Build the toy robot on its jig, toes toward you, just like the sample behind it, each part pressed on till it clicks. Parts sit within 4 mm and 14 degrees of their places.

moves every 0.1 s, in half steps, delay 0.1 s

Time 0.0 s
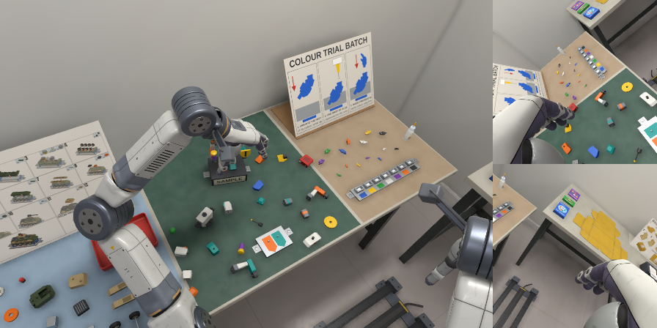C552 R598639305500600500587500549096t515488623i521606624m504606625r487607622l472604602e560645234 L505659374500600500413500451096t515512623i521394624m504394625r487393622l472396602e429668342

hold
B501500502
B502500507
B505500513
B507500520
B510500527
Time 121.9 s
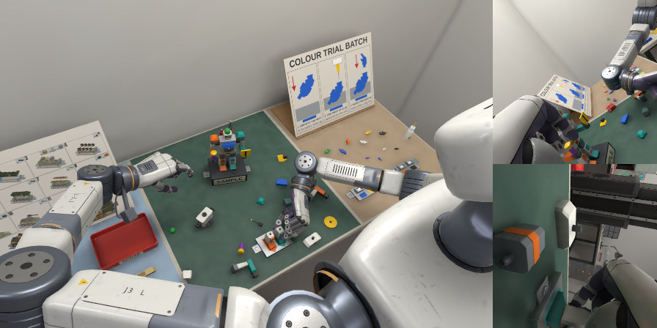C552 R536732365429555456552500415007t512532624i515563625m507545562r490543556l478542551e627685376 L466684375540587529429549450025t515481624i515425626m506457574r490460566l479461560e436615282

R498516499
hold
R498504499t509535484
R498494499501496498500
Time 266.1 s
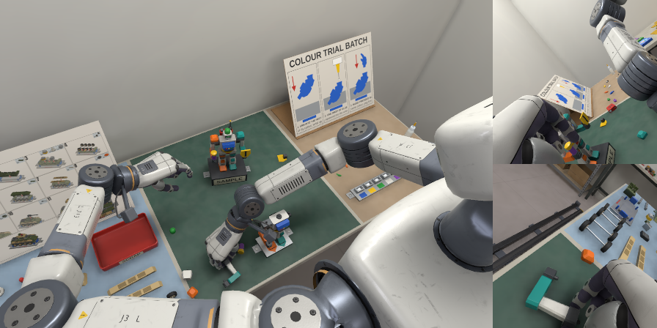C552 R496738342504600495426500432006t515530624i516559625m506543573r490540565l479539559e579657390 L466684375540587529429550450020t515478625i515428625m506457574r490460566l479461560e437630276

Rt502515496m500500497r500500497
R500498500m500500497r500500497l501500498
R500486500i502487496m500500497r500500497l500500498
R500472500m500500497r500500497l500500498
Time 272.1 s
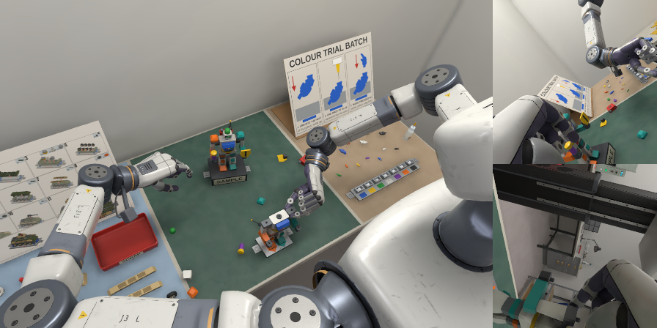C552 R541704367424545452551495414005t514532624i516559625m507545562r490543556l478542551e624629411 L466684375540587529429550450020t515478625i515428625m506457574r490460566l479461560e437630276

hold
R500506500501504498500t506528489
R500510500501506498500
R503512499500506500500
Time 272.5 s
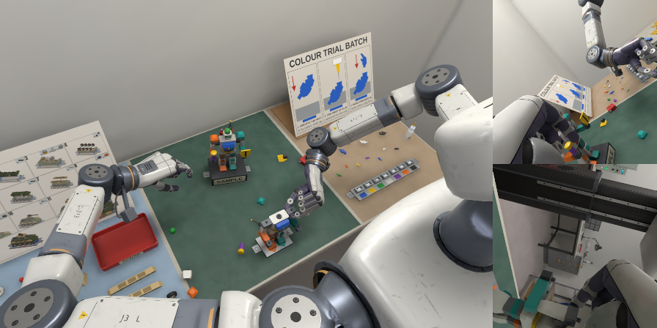C552 R541705367424545454549495413005t514532624i516559625m507545562r490543556l478542551e624629411 L466684375540587529429550450020t515478625i515428625m506457574r490460566l479461560e437630276

R501514498500506500500
R500512500
hold
R499502502501496498500
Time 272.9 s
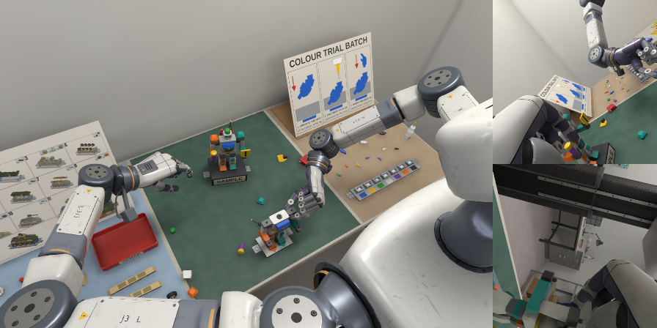C552 R541705367422545456547495412005t513532624i516559625m507545562r490543556l478542551e626630410 L466684375540587529429550450020t515478625i515428625m506457574r490460566l479461560e437630276

R499496502501492498500
R499494502500492500500
R499494502
hold
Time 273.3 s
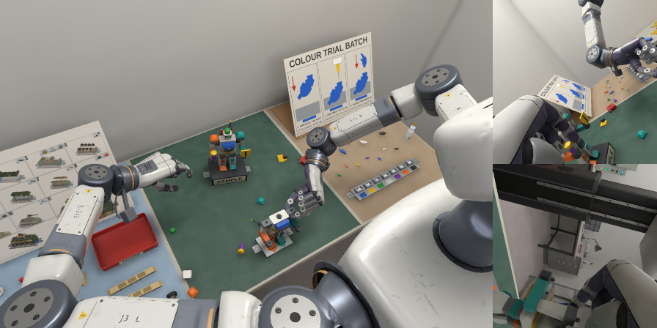C552 R541704367424545453551495414005t516532624i516559625m507545562r490543556l478542551e624629411 L465684375540587529430550450020t515478625i515428625m506457574r490460566l479461560e437630276

R500496500
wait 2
R502500501t503521492i503479491
R502502501t501507498i501493498
Rt500499500i500501500
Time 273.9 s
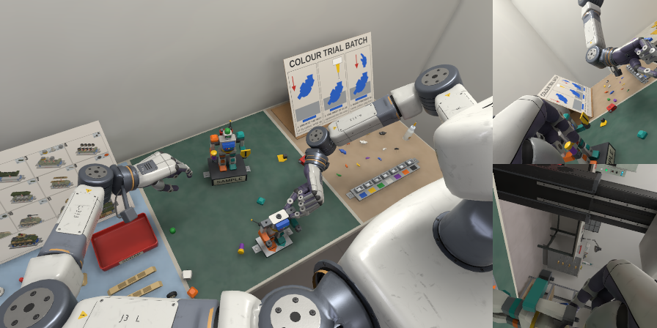C552 R541704367424545453551495414005t516532624i516559625m507545562r490543556l478542551e624629411 L466684376540587529429550450020t515478625i515428625m506457574r490460566l479461560e437630276

Rt500497500i500503500
Rt501495500i500505500
Rt500491500i499510500m500499505r500498504l501498502
Rt499494500m500499504r500499504l500499503
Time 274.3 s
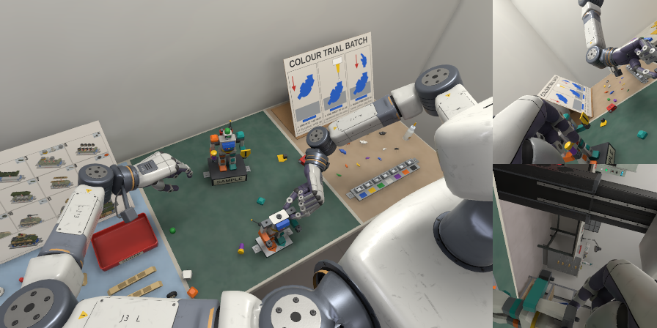C552 R541704367424545453551495414012t516528624i516564626m507545563r490543556l478542551e624629411 L466684376540587529429550450020t515478625i515428625m506457574r490460566l479461560e437630276

Rt499497500i499505500m500499509r500498507l501498506
Lt500501500i500499500
R505496503m500500506r500500504l500500502 L505504499498504503500t500502500i500498500
R512488507r500500502l500500502e511482502 L515512495495510509500
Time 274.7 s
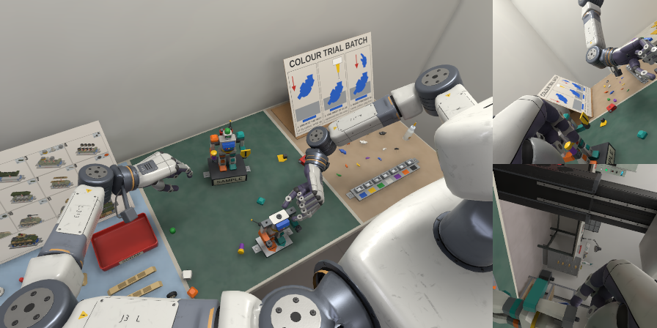C552 R541704367424545453551495414019t515523624i515571626m507543572r490540563l479539557e624629411 L466684375540587529429550450021t515478624i515428625m506457574r490460566l479461560e437630276

R524478514r500500502e525476501 L528520489495514513500
R534468520499502497500e546482497 L540530484494518518500
R540468523496508491500r500500501l501500501e555488493 L550540478494522522500
R537474524493516484500l501500501 L560546473495526525500
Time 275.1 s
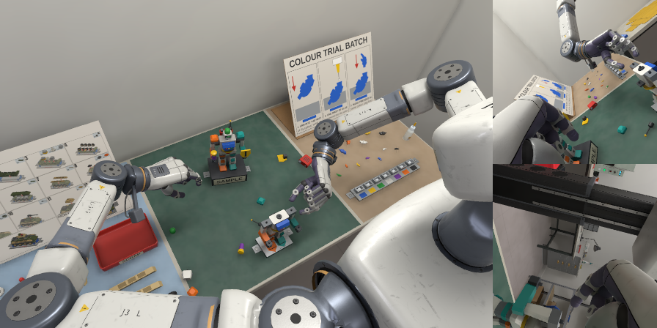C552 R547699371424546454549494413019t515523624i515571626m507543574r490541565l478539558e630625411 L472689372533592521419539457023t515480624i515427625m506457574r490460566l479461560e437629278

R533482522490522478500 L565554469496528526500
R528490519489526475500e549498487 L568558468501528526500
R522496518489526475500e545504487 L569560466504528525500
R521502515486524476500e534498490 L570560465506530522500
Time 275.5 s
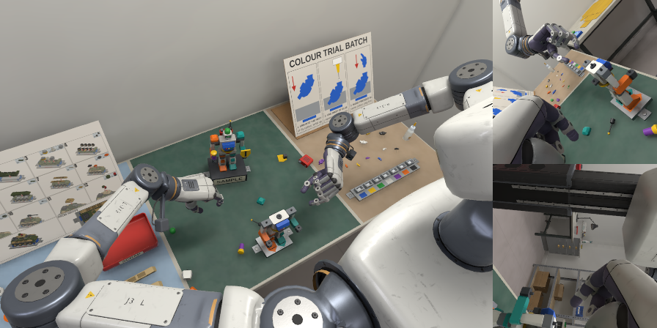C552 R553696376425555463532481407019t515523624i515571626m507543574r490541566l479539559e641623408 L485701366519597515406522474023t515480624i515426625m506457574r490460566l479461560e437628282

R520502517485524477500e526494492 L571562466507530520500
R519504516484526479500e529498490 L567562465509530519500
R519504516484526479500e534510485 L561560468510528518500
R520506514482524480500 L551558472511526513500
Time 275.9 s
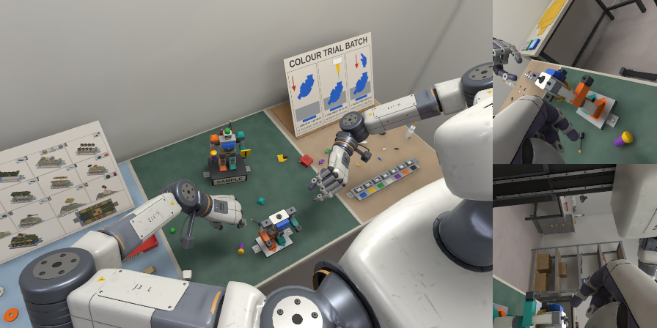C552 R558697379429564470510467406019t515523624i515571626m507543574r490541566l479539559e648622406 L500715358507598518400508497023t515480624i515426625m506457574r490460566l479461560e438630288

R519506516482524480500 L541556478510522511500
R519508516481526482500 L525552485508516507500
R519506516480526483500 L511540493505508503500
R519508516480526483500 L504530498
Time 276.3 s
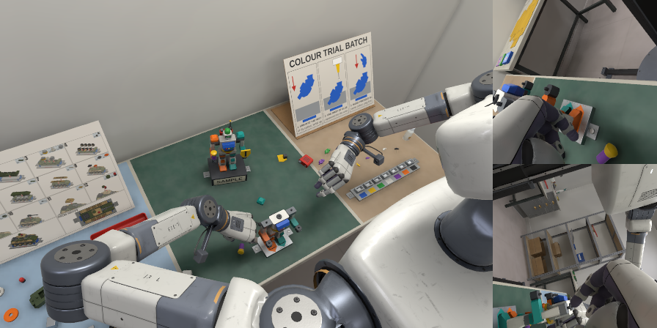C552 R562698383434570473487454412019t515523624i515571626m507543574r490541566l479539559e654624404 L507726354503597523401500511023t515480624i515426625m506457574r490460566l479461560e441635294

R519508516480524483500e528514484 L500518500
R519508516479524485500
R518508517478526487500
R516508516477526488500
